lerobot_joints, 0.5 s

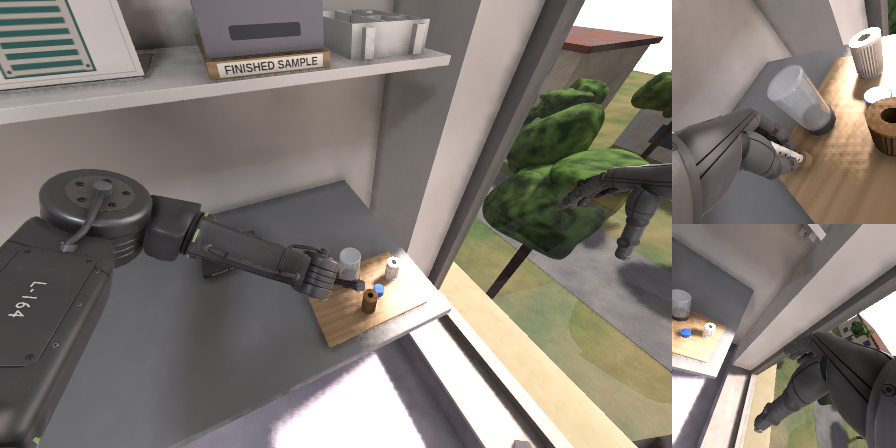R joints 35 128 -25 130 109 -48 24, 372 -382 1163, 0 0 -100, 100 0 0, 81, tips 13 -10 103, 18 89 104, 3 90 105, -11 90 102, -24 88 86. L joints 94 14 -123 107 43 -65 110, 489 -5 875, 0 0 -100, -100 5 0, 8, tips 13 -28 104, 20 -48 106, 5 -48 105, -8 -34 55, -18 -33 50. Torso joints 740. Base. Camera 135 -7 1414, 72 -4 -69, -6 -100 0
{"right_j1.pos": 35.3, "right_j2.pos": 127.9, "right_j3.pos": -24.7, "right_j4.pos": 129.6, "right_j5.pos": 109.3, "right_j6.pos": -48.2, "right_j7.pos": 24.2, "right_grip.pos": 100, "right_thumb_x.pos": 12.5, "right_thumb_y.pos": -10.4, "right_thumb_z.pos": 103.3, "right_index_x.pos": 17.8, "right_index_y.pos": 89.0, "right_index_z.pos": 104.3, "right_middle_x.pos": 3.3, "right_middle_y.pos": 89.6, "right_middle_z.pos": 105.3, "right_ring_x.pos": -10.5, "right_ring_y.pos": 89.9, "right_ring_z.pos": 102.2, "right_little_x.pos": -23.7, "right_little_y.pos": 87.8, "right_little_z.pos": 85.8, "left_j1.pos": 94.3, "left_j2.pos": 14.1, "left_j3.pos": -122.8, "left_j4.pos": 106.7, "left_j5.pos": 42.8, "left_j6.pos": -65.4, "left_j7.pos": 110.4, "left_grip.pos": 10, "left_thumb_x.pos": 12.6, "left_thumb_y.pos": -27.9, "left_thumb_z.pos": 104.4, "left_index_x.pos": 19.8, "left_index_y.pos": -48.3, "left_index_z.pos": 105.6, "left_middle_x.pos": 5.4, "left_middle_y.pos": -48.1, "left_middle_z.pos": 105.4, "left_ring_x.pos": -8.3, "left_ring_y.pos": -33.6, "left_ring_z.pos": 55.5, "left_little_x.pos": -18.2, "left_little_y.pos": -33.2, "left_little_z.pos": 50.3, "t1.pos": 739.7, "forward.pos": 0.0, "left.pos": 0.0, "turn_left.pos": 0.0}

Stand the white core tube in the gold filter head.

{"right_j1.pos": 35.3, "right_j2.pos": 127.9, "right_j3.pos": -24.7, "right_j4.pos": 129.7, "right_j5.pos": 109.3, "right_j6.pos": -48.2, "right_j7.pos": 24.2, "right_grip.pos": 100, "right_thumb_x.pos": 12.5, "right_thumb_y.pos": -10.3, "right_thumb_z.pos": 103.3, "right_index_x.pos": 17.8, "right_index_y.pos": 89.0, "right_index_z.pos": 104.3, "right_middle_x.pos": 3.3, "right_middle_y.pos": 89.6, "right_middle_z.pos": 105.3, "right_ring_x.pos": -10.6, "right_ring_y.pos": 89.9, "right_ring_z.pos": 102.2, "right_little_x.pos": -23.7, "right_little_y.pos": 87.8, "right_little_z.pos": 85.8, "left_j1.pos": 96.5, "left_j2.pos": 15.2, "left_j3.pos": -121.4, "left_j4.pos": 108.4, "left_j5.pos": 45.2, "left_j6.pos": -66.2, "left_j7.pos": 108.9, "left_grip.pos": 0, "left_thumb_x.pos": 13.0, "left_thumb_y.pos": -37.3, "left_thumb_z.pos": 101.1, "left_index_x.pos": 19.0, "left_index_y.pos": -41.9, "left_index_z.pos": 103.3, "left_middle_x.pos": 4.5, "left_middle_y.pos": -43.0, "left_middle_z.pos": 103.0, "left_ring_x.pos": -8.2, "left_ring_y.pos": -33.6, "left_ring_z.pos": 51.3, "left_little_x.pos": -17.6, "left_little_y.pos": -33.3, "left_little_z.pos": 46.6, "t1.pos": 739.6, "forward.pos": 0.1, "left.pos": 0.2, "turn_left.pos": 0.0}
